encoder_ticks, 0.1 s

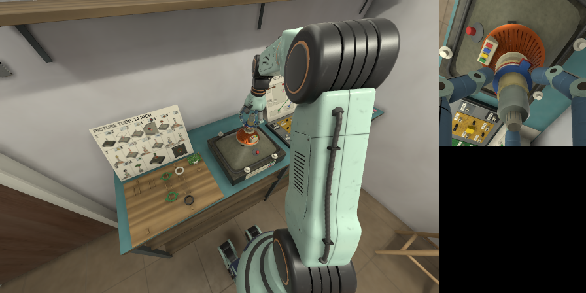R joints 26 20 90 6 62 -28, 457 -214 265, 0 2 -100, 100 -1 0, 49, tips 0 -32 147, 28 16 146, -29 16 147. Torso joints 236. Base. Camera 42 175 739, 56 -29 -77, -46 -89 0
2340,2280,3067,2113,2751,1732,49,0,-32,147,28,16,146,-29,16,147,236,0,0,2048

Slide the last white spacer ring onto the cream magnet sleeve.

2341,2274,3060,2112,2764,1733,49,0,-32,147,28,16,146,-29,16,147,236,0,0,2048
